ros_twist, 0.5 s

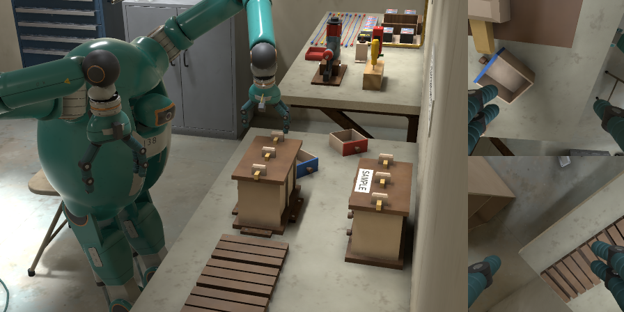R 352 -464 285, 1 0 -100, 42 91 0, 98, tips 0 -58 146, 12 56 147, -12 57 147. L 417 164 166, -8 25 -97, -97 -25 2, 103, tips 0 61 145, 12 -59 147, -12 -60 147. Base. Camera 1092 -1368 885, -41 80 -44, 90 45 -2

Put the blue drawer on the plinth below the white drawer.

right_twist: {linear: {x: 0.000, y: 0.000, z: 0.000}, angular: {x: 0.00, y: 0.00, z: 0.00}}
right_gripper: {position: 0.098}
right_thumb: {thumb_x: 0.000, thumb_y: 0.000, thumb_z: 0.000}
right_index: {index_x: 0.000, index_y: 0.000, index_z: 0.000}
right_middle: {middle_x: 0.000, middle_y: 0.000, middle_z: 0.000}
left_twist: {linear: {x: 0.179, y: 0.097, z: -0.124}, angular: {x: 0.03, y: 0.00, z: 1.42}}
left_gripper: {position: 0.104}
left_thumb: {thumb_x: 0.000, thumb_y: 0.000, thumb_z: 0.000}
left_index: {index_x: 0.000, index_y: 0.000, index_z: 0.000}
left_middle: {middle_x: 0.000, middle_y: 0.000, middle_z: 0.000}
cmd_vel: {linear: {x: 0.000, y: 0.000}, angular: {z: 0.000}}
